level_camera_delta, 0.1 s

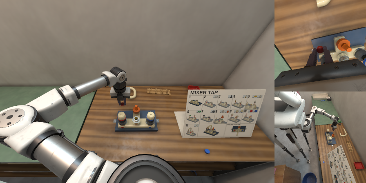R -96 522 421, 0 100 1, 100 0 0, 22. Base. Head 11 45. Camera 1446, 0 70 71, 100 0 0

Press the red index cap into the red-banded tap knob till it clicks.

R502465458499500500478 E501500
